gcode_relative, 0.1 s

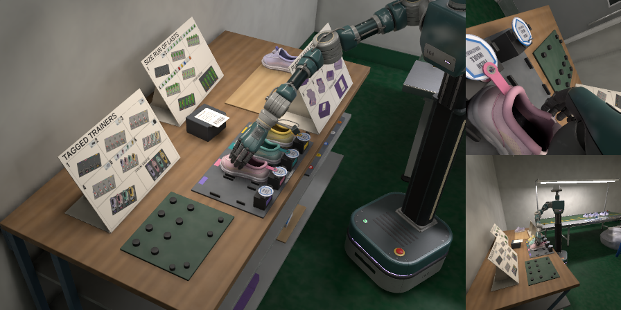R 788 -170 893, 24 -34 -91, 85 53 2, 74, tips 15 2 124, 21 91 125, 4 91 126, -13 92 121, -27 91 109. Base. Camera 1586 1009 2115, -41 -64 -65, -85 53 0

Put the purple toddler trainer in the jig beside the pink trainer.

G91 G1 X-0.6 Y-0.2 Z24.2 A0.0 B0.0 C0.0 S74.5
